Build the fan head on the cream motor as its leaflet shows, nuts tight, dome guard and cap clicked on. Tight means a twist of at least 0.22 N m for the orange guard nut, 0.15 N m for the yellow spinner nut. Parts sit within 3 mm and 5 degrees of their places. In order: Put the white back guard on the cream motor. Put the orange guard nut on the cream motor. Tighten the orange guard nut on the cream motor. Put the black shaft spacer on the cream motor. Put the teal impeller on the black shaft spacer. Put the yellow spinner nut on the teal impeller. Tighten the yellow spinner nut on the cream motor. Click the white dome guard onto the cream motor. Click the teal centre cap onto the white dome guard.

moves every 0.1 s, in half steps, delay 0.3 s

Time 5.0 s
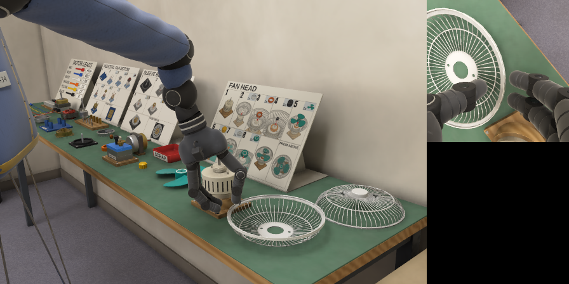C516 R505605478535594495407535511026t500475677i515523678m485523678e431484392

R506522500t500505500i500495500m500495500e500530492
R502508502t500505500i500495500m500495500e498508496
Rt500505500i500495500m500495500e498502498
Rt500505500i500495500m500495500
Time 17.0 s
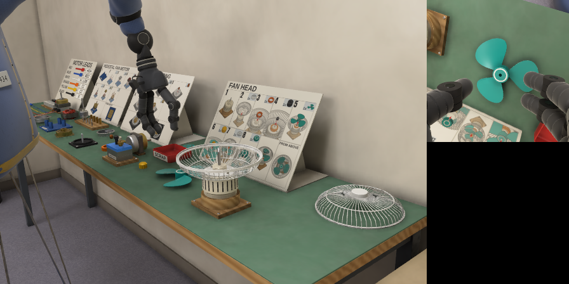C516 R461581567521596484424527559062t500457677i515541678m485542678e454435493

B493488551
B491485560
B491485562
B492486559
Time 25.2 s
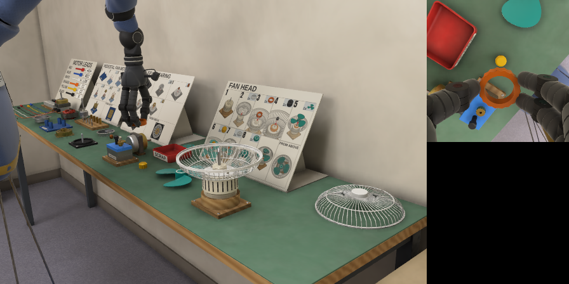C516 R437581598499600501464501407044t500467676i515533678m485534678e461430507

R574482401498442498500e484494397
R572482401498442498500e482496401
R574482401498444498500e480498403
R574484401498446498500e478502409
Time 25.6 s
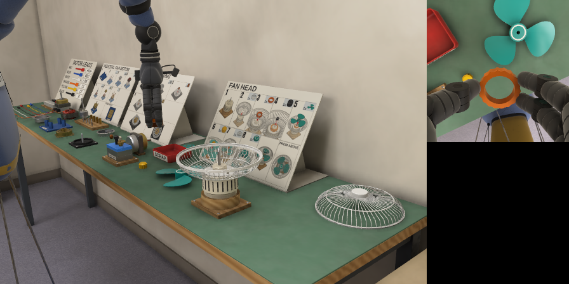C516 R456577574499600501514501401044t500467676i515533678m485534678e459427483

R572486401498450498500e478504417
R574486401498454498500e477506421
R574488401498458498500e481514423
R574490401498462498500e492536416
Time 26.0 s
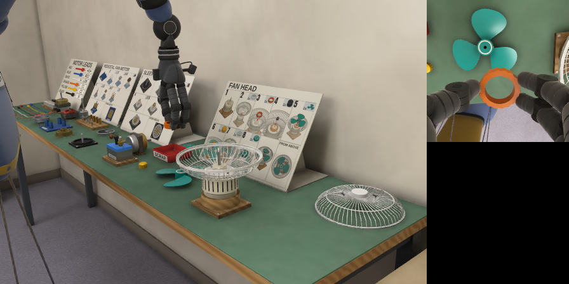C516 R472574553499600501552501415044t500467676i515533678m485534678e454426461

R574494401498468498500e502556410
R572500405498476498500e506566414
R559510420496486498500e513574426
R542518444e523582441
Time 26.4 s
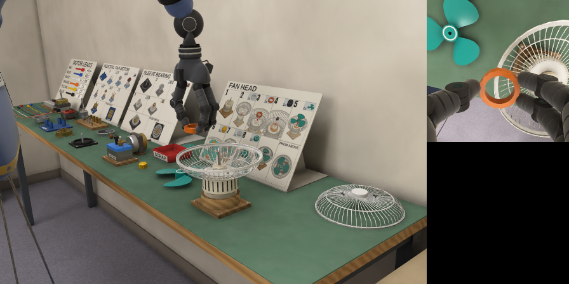C516 R486572534499600501574501433044t500467676i515533678m485534678e450430442

R521532471e530578461
R506544490e533572475
R498548500e533568483
R498542502e527562485
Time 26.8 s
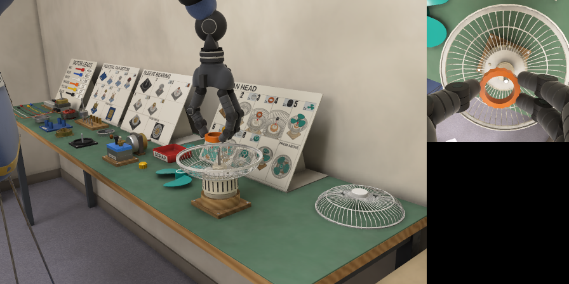C516 R501574515499600501584501445044t500467676i515533678m485534678e452445425

R498526502e516542491
hold
hold
hold
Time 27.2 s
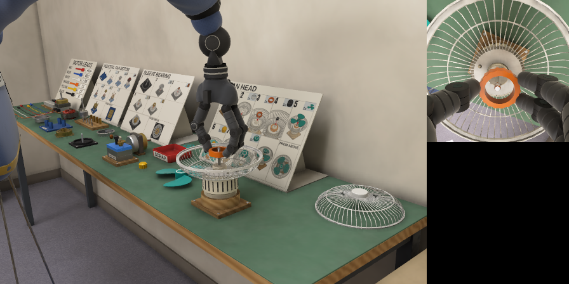C516 R502583513500600500583500445044t500467676i515533678m485534678e458459421

hold
hold
R498498502
R498496504
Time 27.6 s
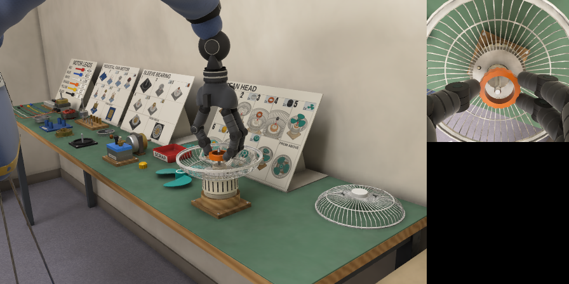C516 R502585513500600500583500445044t500467676i515533678m485534678e458460421

R498496504
hold
hold
R498512504e510528492
R498524508e518546491
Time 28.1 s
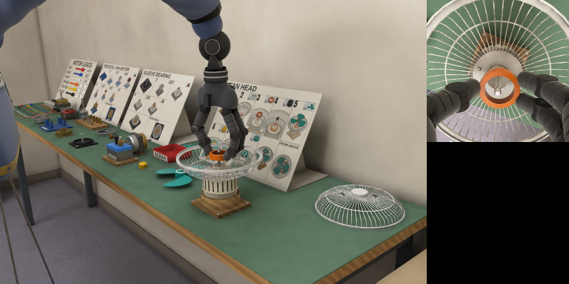C516 R502585514500600500583500445044t500467676i515533678m485534678e459460421

R498528504e516540495
R498520502500500500500
R496514502
R496512502
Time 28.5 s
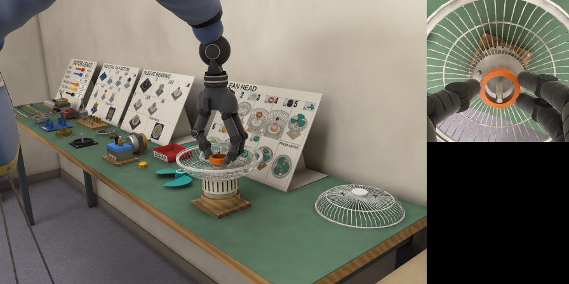C516 R503589514500600500583500445044t500467676i515533678m485534678e461465421

hold
R498502502
hold
hold
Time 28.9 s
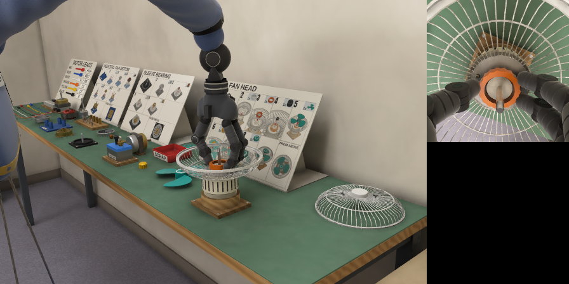C516 R502592514500600500583500445044t500467676i515533678m485534678e462468421

R500502502500540500500
R500502502500580500500t500516496i500488498m500488498e504518494
R500502502500598500500t500515496
R500502502500600500500e504518494
R500502500502598500500i500488497
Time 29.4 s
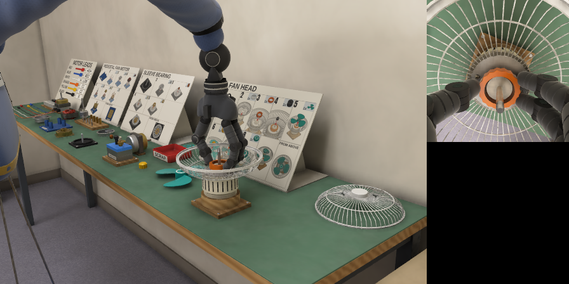C516 R502592514500600500578500437044t500467676i515533678m485534678e462468421

R500502500502600500500e502518494
R500502500500600500500
R500502500500600500500
R500502500502598500500e500520490
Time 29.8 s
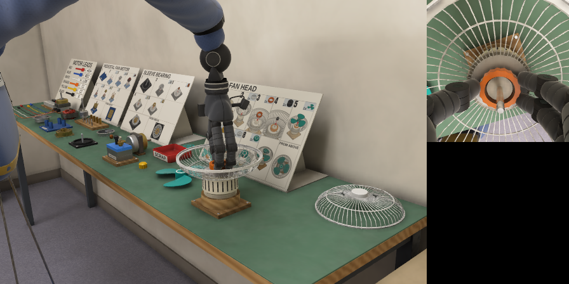C516 R503592514500600500517500402044t500467676i515533678m485534678e463471420

R498502500502598500500
R498502500500600500500
R498502500500600500500e502516494
R498502500500600500500
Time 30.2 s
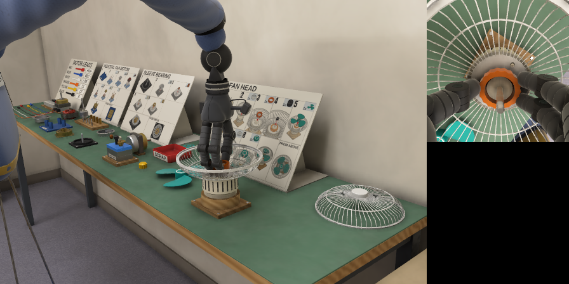C516 R503592514500600500457500410044t500467676i515533678m485534678e463474419

R498500500500600500500
R498502500500600500500e500516492
R496502500500600500500
R496500500500600498500
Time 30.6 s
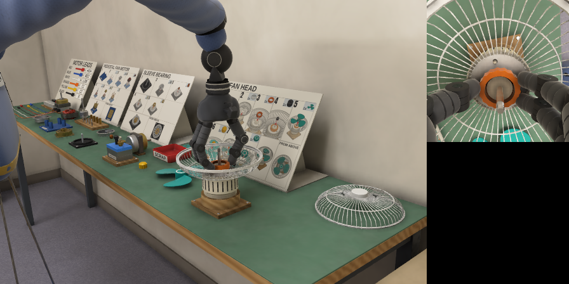C516 R503592514500600500405500469044t500467676i515533678m485534678e464476418

R496502500500598498500e500514494
R496502502500600500500
R496500502500598500500
R496500502500598500500e502516496
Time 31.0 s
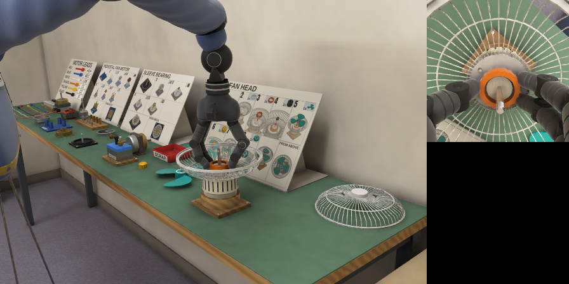C516 R503592513500600500408500540044t500467676i515533678m485534678e464479416

R496502502500600500500
R496500502500600500500e502510500
R496500502500600500500
R498502504500600500500e502512498
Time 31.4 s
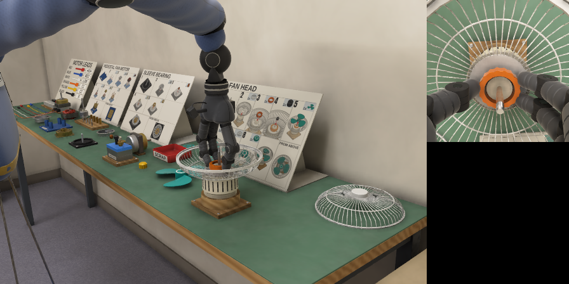C516 R503592513500600500457500590044t500467676i515533678m485534678e464481416

R498502504500600500500
R498500504500600500500e502512498
R498500502500600500500
R498500502500598500500e502512498
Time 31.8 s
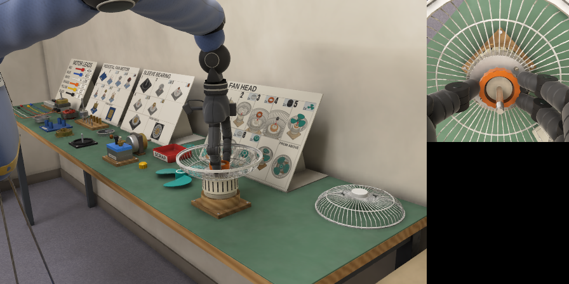C516 R502592513500600500518500598044t500467676i515533678m485534678e464483415

R498500504500592500500t500510498i500492499m500492499e502506498
R498500502500568500500t500503500i500498500m500498500e500494502
R498500502500540500500t500499500i500501500m500501500e498482506
R498500502500518500500t500498500i500502500m500502500
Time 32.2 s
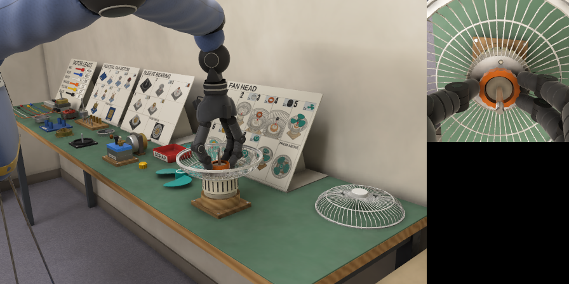C516 R502592514500600500584500555044t500466676i515533678m485534678e464484415

Rt500497500i500503500m500503500
Rt500496500i500504500m500504500
Ri500503500
Rm500502500
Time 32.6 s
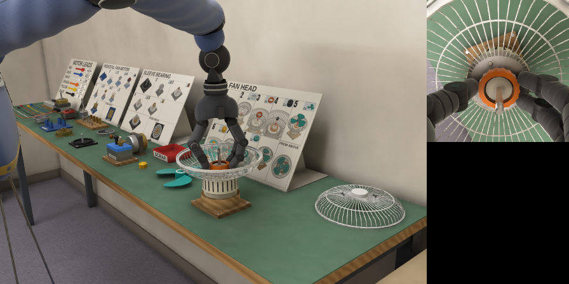C516 R502593514500600500597500524047t500465677i515534678m485535678e464481416

Ri500501500
R496496502t500499500i500501500
hold
hold
R498496502500494500500
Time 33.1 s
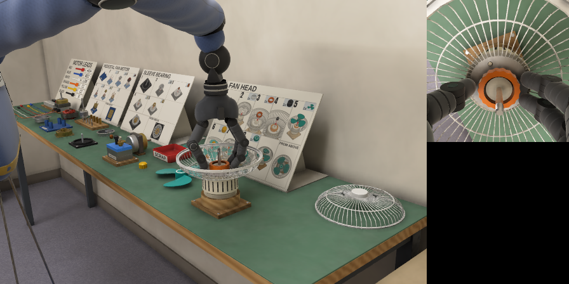C516 R502593514500600500597500523055t500461677i515538678m485539678e464481416

R498496500500460500500e498496498
R498496500500424500500
R496496500500406500500e496492498
R496498498500402500500
R498496498500402500500e496494498
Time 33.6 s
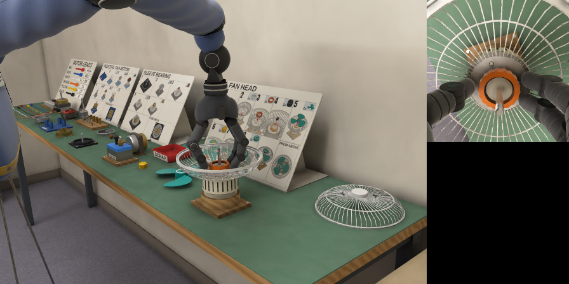C516 R502593514500600500594500534056t500460677i515538678m485539678e464481416

R500496500500402500500
R500496500500402500500e500492504
R500496500500402498500
R500496502500402498500e498492502
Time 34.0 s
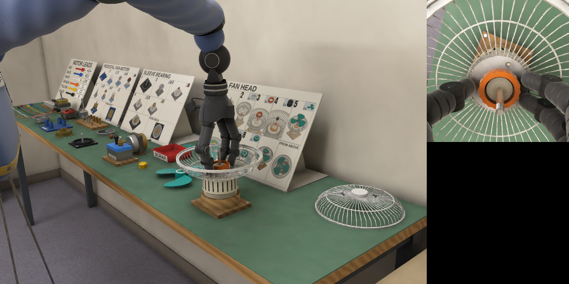C516 R502593513500600500550500587056t500460677i515538678m485539678e463479416

R498498502500402500500
R500496502500402500500e500492504
R500496502500404498500
R498496502500402498500e498490502
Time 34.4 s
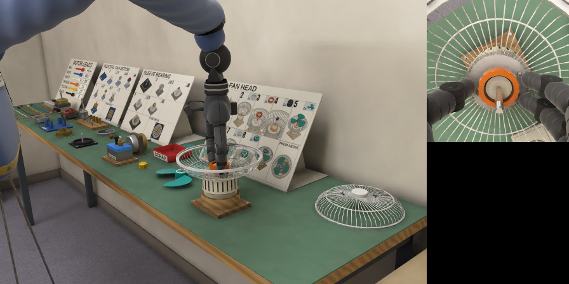C516 R502592513500600500480500598056t500460677i515538678m485539678e463477417

R498498502500402500500
R498496502500402500500e500490506
R498496502500404500500
R498494502500404498500
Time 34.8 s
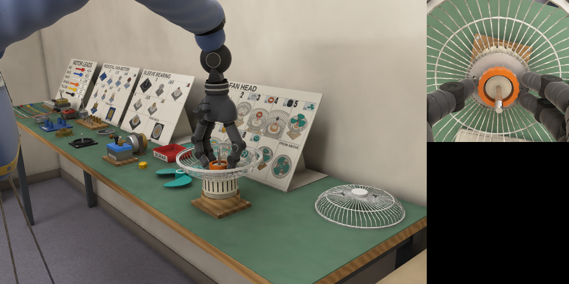C516 R503592514500600500421500561056t500460677i515538678m485539678e463474418

R498496504500402498500e498490504
R498496504500402498500
R496496502500402500500e498488504
R496496502500402500500
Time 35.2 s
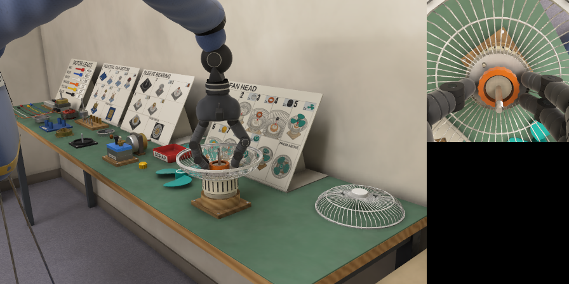C516 R503592514500600500400500494056t500460677i515538678m485539678e463472419

R498496502500402498500
R496496502500402498500e498490504
R496496502500404500500
R496496502500402500500e498486506
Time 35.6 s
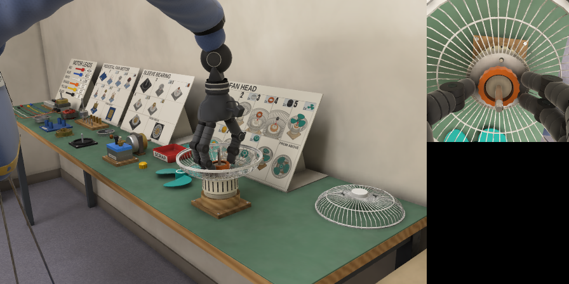C516 R503592514500600500429500430056t500460677i515538678m485539678e462469420

R496496502500404500500t500501500m500499500
R496496502500420500500t500505500i500495500m500495500
R496498500500448500500e504524490
R498498500500474500500t500505500m500495500e505532484
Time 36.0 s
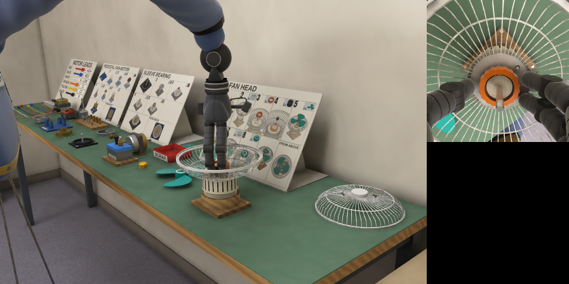C516 R503592514500600500483500401056t500460677i515538678m485539678e462466421

Rt500505500i500501500m500500499
R498496502t500503499i500498499m500498499
Rt500509498i500494499m500494499
R498496502500506498500t500514496i500489498m500488498
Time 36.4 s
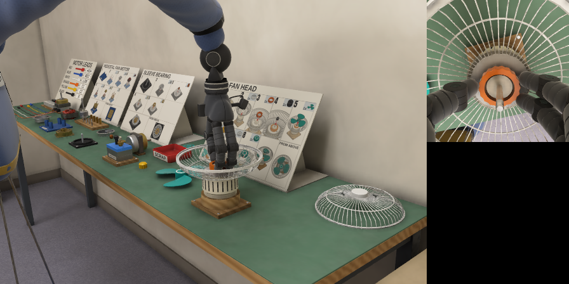C516 R502592514499600500534501406048t500464677i515535678m485535678e462468420

R498496500500518498500t500515496i500489498m500488498
R498496500500544500500t500515496i500489498m500487498
R498496502500574500500
R498498502500594500500m500488497e504514498
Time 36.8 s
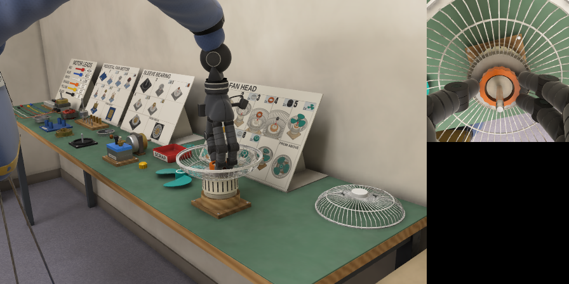C516 R502592514500600500533500406046t500466677i515534678m485534678e462468420

R498498500500598500500
R498496500500600500500
R498498500500600500500e502518494
R498498502500600500500
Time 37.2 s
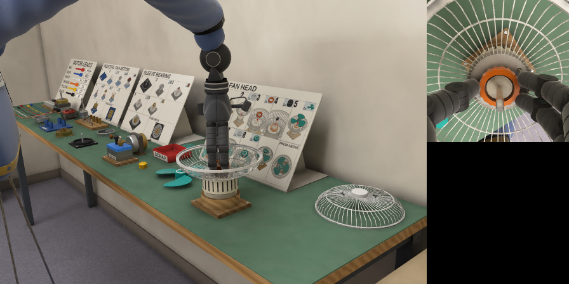C516 R503592514500600500486500401045t500466676i515534678m485534678e462470419

R498496502500598500500e502510496
R498498500500594500500
R496498500500594500500e500502500
R496498500500596500500
